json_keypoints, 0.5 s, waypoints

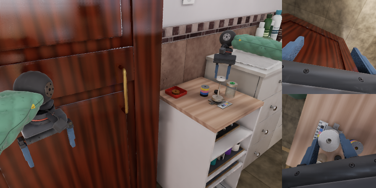R 731 -601 157, -18 33 -93, 88 47 -1, 47. L 751 313 171, 0 0 -100, 0 100 0, 110. Base. Camera 244 397 596, 67 -57 -47, -65 -76 -1
{"right": {"points": [753.3, -640.9, 268.2, 701.8, -616.8, 157.4, 760.9, -585.3, 157.0]}, "left": {"points": [751.1, 312.5, 291.5, 750.9, 377.7, 171.6, 750.9, 247.7, 171.4]}, "base": [0.0, 0.0, 0.000]}

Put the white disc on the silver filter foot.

{"right": {"points": [753.2, -641.4, 217.7, 703.0, -617.1, 106.6, 760.2, -586.3, 106.5]}, "left": {"points": [751.0, 312.7, 291.3, 751.0, 377.8, 171.4, 751.0, 247.8, 171.3]}}
